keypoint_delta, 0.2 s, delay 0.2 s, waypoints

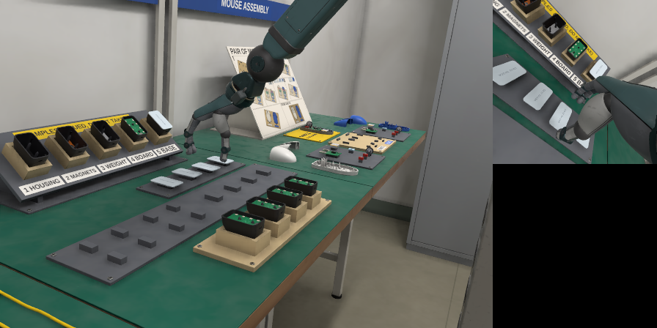R -66 262 988, -1 100 1, -88 -2 48, 69, tips 15 5 124, 24 89 126, 6 89 125. Base. Camera 310, 2 28 96, 100 -8 0

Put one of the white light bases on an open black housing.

R499513499504500497495500501t500500500i500500500m500500500 B499500500
